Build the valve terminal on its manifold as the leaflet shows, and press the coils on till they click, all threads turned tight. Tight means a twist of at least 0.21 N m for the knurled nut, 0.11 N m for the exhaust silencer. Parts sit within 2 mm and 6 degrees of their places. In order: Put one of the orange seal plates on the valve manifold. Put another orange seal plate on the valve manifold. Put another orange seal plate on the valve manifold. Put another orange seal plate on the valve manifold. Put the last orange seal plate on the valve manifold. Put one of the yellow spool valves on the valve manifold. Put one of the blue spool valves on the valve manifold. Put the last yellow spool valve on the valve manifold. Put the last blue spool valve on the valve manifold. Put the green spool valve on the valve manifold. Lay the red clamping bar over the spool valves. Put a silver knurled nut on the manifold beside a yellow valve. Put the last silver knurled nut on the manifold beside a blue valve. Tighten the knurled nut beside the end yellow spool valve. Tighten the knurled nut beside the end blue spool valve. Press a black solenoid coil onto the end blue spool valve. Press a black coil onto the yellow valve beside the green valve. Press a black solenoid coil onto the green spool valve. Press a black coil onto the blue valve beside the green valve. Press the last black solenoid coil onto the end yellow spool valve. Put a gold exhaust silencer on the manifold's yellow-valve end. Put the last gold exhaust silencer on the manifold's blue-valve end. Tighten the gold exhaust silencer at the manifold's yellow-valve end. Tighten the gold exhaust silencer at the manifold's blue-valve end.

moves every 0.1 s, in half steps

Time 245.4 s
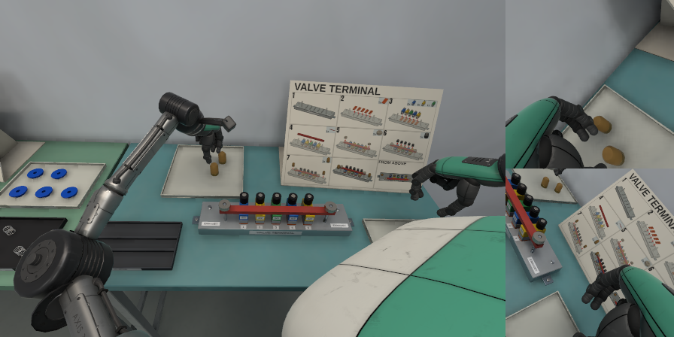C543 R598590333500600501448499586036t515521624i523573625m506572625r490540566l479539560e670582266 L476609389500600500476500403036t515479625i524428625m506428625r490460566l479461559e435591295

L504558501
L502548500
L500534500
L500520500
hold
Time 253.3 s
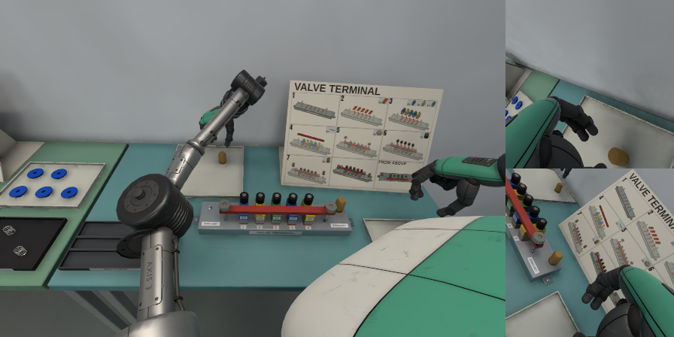C543 R598590333500600501448499586036t515521624i523573625m506572625r490540566l479539560e670583266 L481606402501600500588499452035t515478625i523428626m506428625r490460566l478461560e467580315

hold
hold
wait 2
L504526503500500502500
L505552505502500502500
L505562505
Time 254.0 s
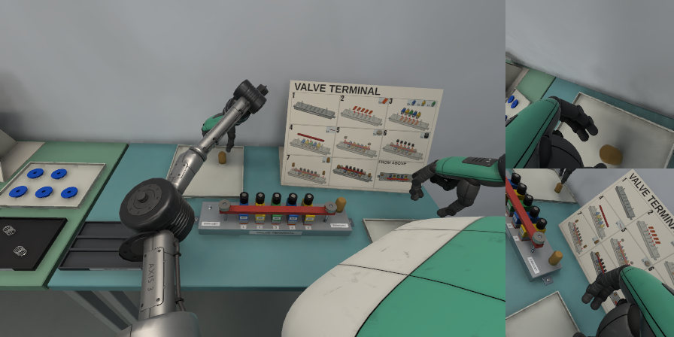C543 R598590333500600501448499586036t515521624i523573625m506572625r490540566l479539560e670583266 L481613402500600500588500452035t515478625i523428626m506428625r490460566l478461560e467583315

L502552502
L500540500e494512499
L498528500
hold
L500504498
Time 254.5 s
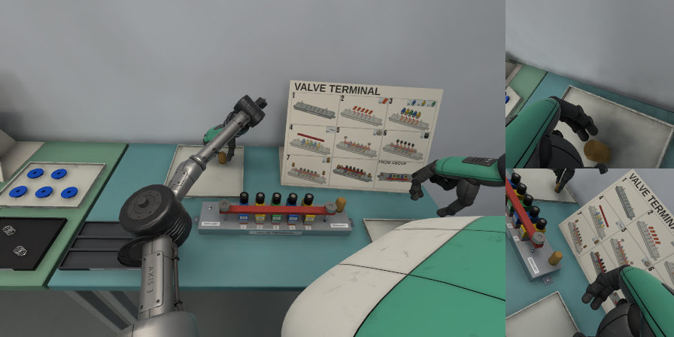C543 R598590333500600501448499586036t515521624i523573625m506572625r490540566l479539560e670583266 L481621403500600500588500452035t515478625i523428626m506428625r490460566l478461560e466586315

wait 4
L498498500
hold
hold
L500498500
hold
hold
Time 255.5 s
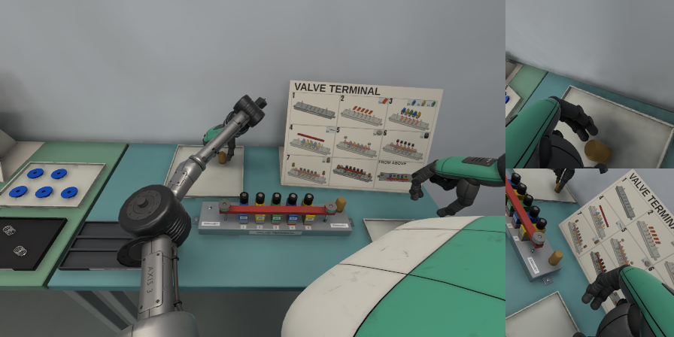C543 R598590333500600501448499586036t515521624i523573625m506572625r490540566l479539560e670583266 L481621403500600500588500452035t515478625i523428626m506428625r490460566l478461560e465586315

Lt500494500i500506500m500505500
Lt500489500m500511500
Lt500495500i500506500
Lt500495500i500506500m500505500
Lt500497499i500503499m500501499
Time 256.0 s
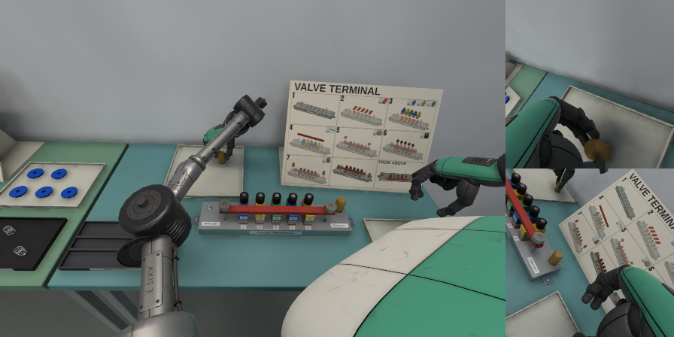C543 R598590333500600501448499586036t515521624i523573625m506572625r490540566l479539560e670583266 L481621403500600500588500452021t515472625i523435626m506436626r490460566l478461560e465586315

Lt500490497i500504498m500502498r500499498l501500498
Lt501486496i499505498m500505498r500500497
Lt501486495i499506498m500506497l501500497
R486502508500488500500t500501500 Lt501486496i499508498m500507497r500500497
R462506522500466500500t501508499i500496499m500496499r500500499l500500499 Lm500508497r500500497l501500498
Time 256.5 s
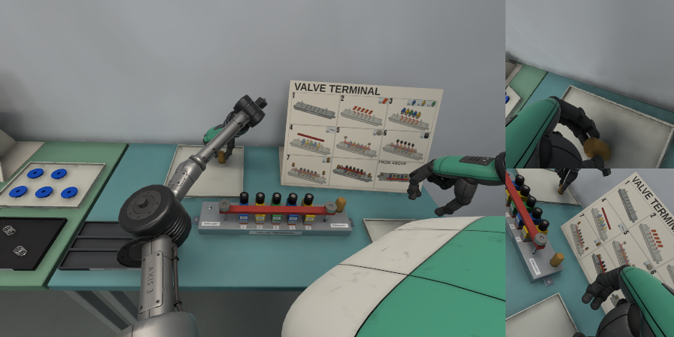C543 R596591335500600501443499582036t515521624i523573625m506572625r490540566l479539560e669583267 L481620403500600500588500452017t515469624i524436625m506436625r490460562l479461557e465586315

R437512538498444500500t500502500i500499500m500499500r499500500l501500500 L500488500l501500498
R421518549498430500500t501509498i500496499m500496499r500500499l500500499 L500472502r500500497l500500498
R414522552500424502500t500497501i500500501m500501501r500500501l500500501 L499458482500486500500
R414524550502422502500 L498458443500458500500t502486496m499506498r500499497l500500498
R424522544502430502500e429516585 L499466421500444500500t502484495i498508498m499507497l500499498e483468493
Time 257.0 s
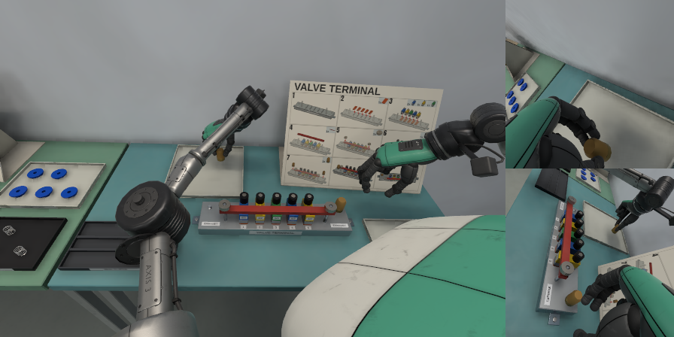C543 R575596347500600499405500532032t515524624i523570626m506571625r490540566l478539560e656590293 L481613396500600501595500468017t515469624i524436625m506437625r490460558l479460554e465584315

R439520534502446500500 L499478421498444502500t502481494i498509497m499509497l500499498e480430486
R455516527502458500500 L496484426498448502500t502480493i498510497m500509496r499499498l500499498e485404483
R464516522502464500500 L495488424498446500500i499511496e488402476
R466518519500466502500e475504518 L493486410498436500500i499511497m500509496r500499499l500499499e495400471
R473518516500472502500e463506524 L491486395496426499500r500498499l500499499e500402462
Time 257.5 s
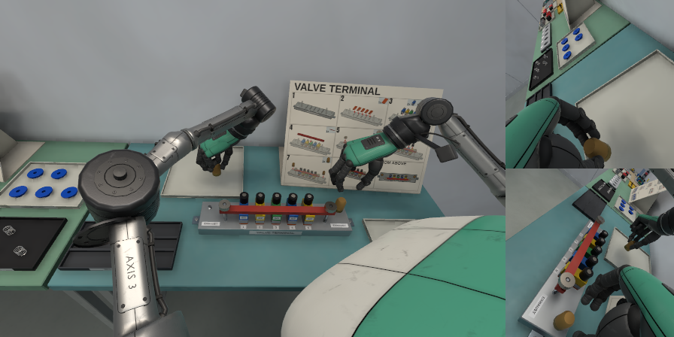C543 R564601354500600499400500496033t515523625i523570626m506571625r490540566l478539560e643591306 L481610375500600502598500519016t515468624i524436625m506437625r490458556l478459551e461563309

R486510508500484500500 L493486387496422499500e496414461
L494490391498424500500e492436464
R500500498 L496496406498434502500e485460469
R500498500502500500500 L498502427496448501500e484476475
L499510455496466499500e497478483
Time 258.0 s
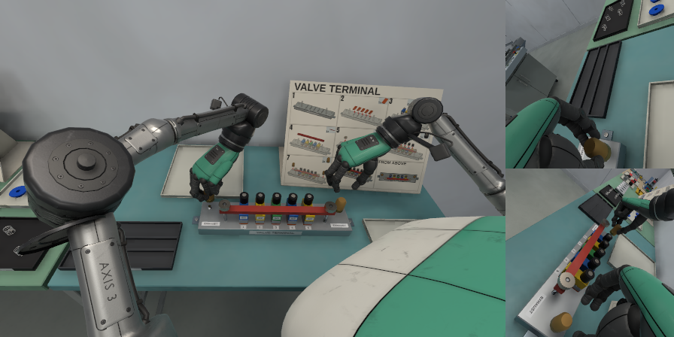C543 R563602354500600499400500491033t515523625i523570626m506571625r490540566l478539560e639592308 L480609353499600501575500566016t515468624i524436625m506437625r490457556l478458551e457548300

R500500500 L498514475496482499500e508478489
L500510490498492500500e509486495
Le504496499
hold
hold
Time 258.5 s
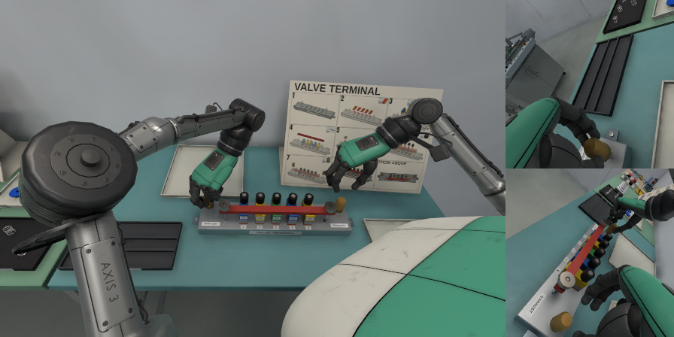C543 R563602354500600500400500491033t515523625i523570626m506571625r490540566l478539560e639592308 L480611350499600500569500572016t515468624i524436625m506437625r490457556l478458551e458545299

hold
R500498498
R500498498
R500498498
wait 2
R502518488 L500502502500500502500
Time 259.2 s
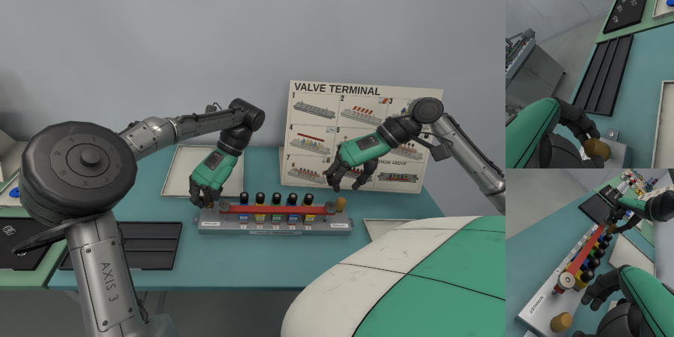C543 R563602354500600500400500491033t515523625i523570626m506571625r490540566l478539560e640592308 L480611350499600500569500572016t515468624i524436625m506437625r490457556l478458551e458545299

R503536480 L501506504501500504500
R505546485 L502508502e511496504
R503542494 L502508500500500502500t503481494m500509497e510494502
R500534498 L500506500
R498524498 L498508500
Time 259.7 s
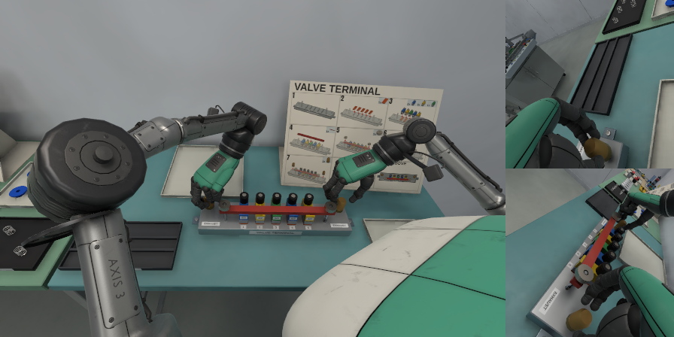C543 R564612352500600500400500491033t515523625i523570626m506571625r490540566l478539560e643597304 L480613351497600500569502572017t516469624i524436625m506437625r490457556l478458551e460544300

L498508498
R500502500 L500508498t502482495m500508497
L500506500t502483495i498510497
Lt502484495m500507497
Li498509497
Lt502485495
hold
Lm499507497
R500500502 Lt502482494i498511497m499508497
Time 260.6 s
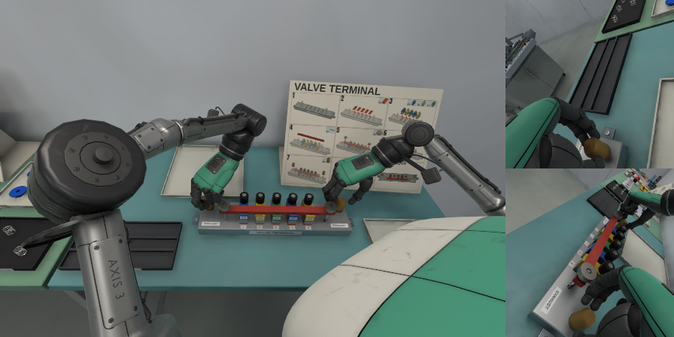C543 R564613351500600500400500491033t515523625i523570626m506571625r490540566l478539560e643598304 L480614351497600500569502572017t516469624i524436625m507437625r490457556l478458551e460545300

Lt502481494m499509497
Lt502480493i498511496
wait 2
L500500500
L500494500
L500490500
L500488500
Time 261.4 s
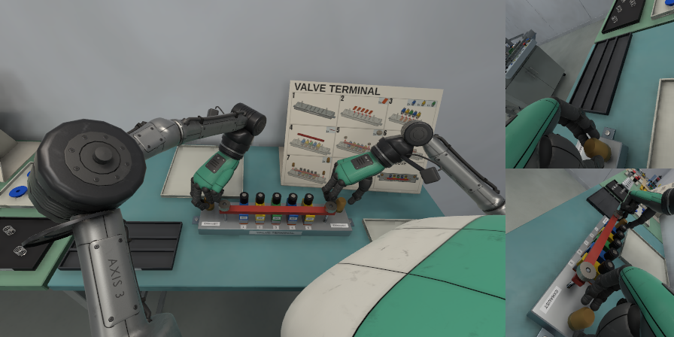C543 R564613352500600500400500491033t515523625i523570626m506571625r490540566l478539560e643598304 L480614351497600500569502572017t515469624i524436625m506437625r490457556l478458551e460545300

hold
hold
L500492498t503481494m500509496
hold
Le505494497
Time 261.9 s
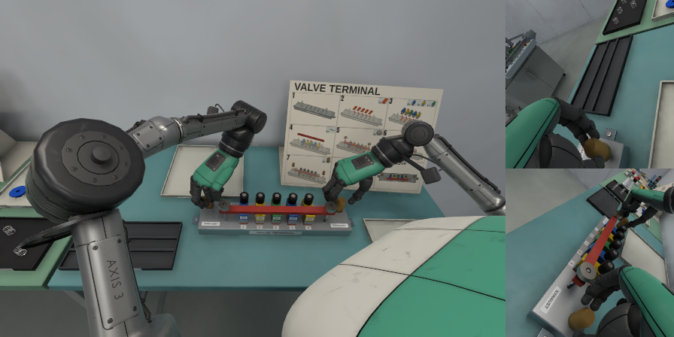C543 R564613352500600500400500491033t515523625i523570626m506571625r490540566l478539560e643597304 L480612351497600500569502572017t516469624i523436625m506438625r490457556l478458551e460544300

L499504496502500500500
L499504492504500503500e505488493
L499506494t502482494i498510497m500508496e505490495
L500506498e506494499
L500510500e502500500
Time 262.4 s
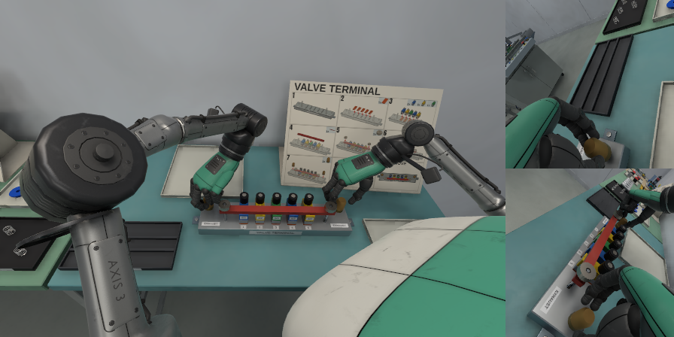C543 R564613352500600500400500491033t515523625i523570626m506571625r490540566l478539560e643597304 L480613350496600502569501572017t516469624i523436625m506438625r490457556l478458551e462542298

L500512500t501481494i499511497e504502503
L500516498e502504502
L500518500e502504502
L500518500e501504504
hold
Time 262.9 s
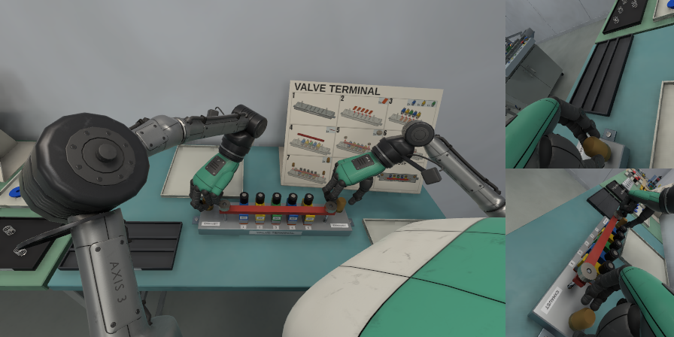C543 R564613351500600500400500491033t515523625i523570626m506571625r490540566l478539560e643598304 L480614350496600502569501572016t516468624i524436625m506437624r490457556l478458551e462542298

hold
hold
L500508500i498512496m500509497
L500500500
L500494500
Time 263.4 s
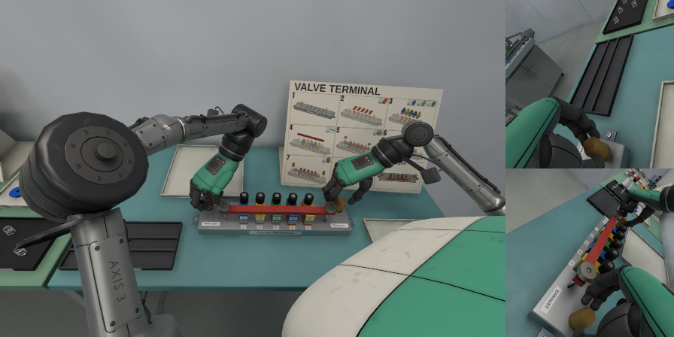C543 R564613352500600500400500491033t515523625i523570626m506571625r490540566l478539560e643598304 L480613350496600502569501572017t516469624i524436625m506438625r490457556l478458551e462541298

L500492500
L500492500
hold
hold
hold
L502502500497500504500
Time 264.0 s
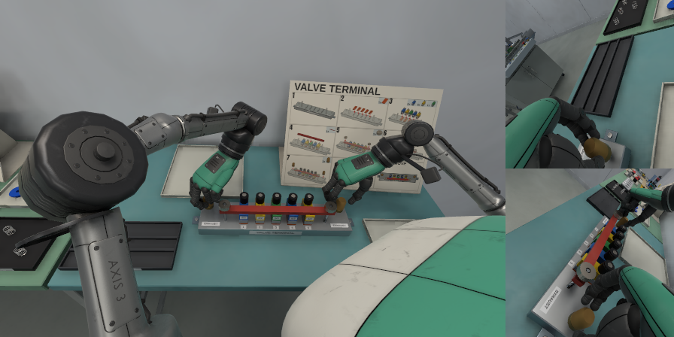C543 R564613352500600500400500491033t515523625i523570626m506571625r490540566l478539560e643598304 L480612350496600502569501572017t516469624i524437625m506438625r490457556l478458551e462541298

L504504503495500505500
R500500500 L504504503497500506500t501482494i498510497m500507497
L502506502
L500506500
L500508498
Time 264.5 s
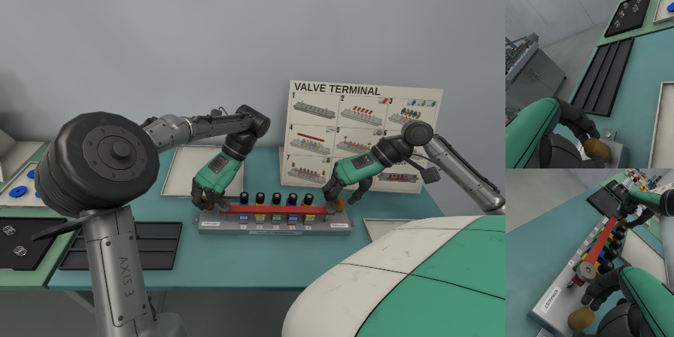C543 R564613352500600500400500491033t515523625i523570626m506571625r490540566l478539560e643598304 L480614351493600500569505572017t515469624i524437625m507437625r490457556l478458551e464542300

L500508498
L500508498
L500510498
Lt501481493i498511496m499508497
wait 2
L500502498
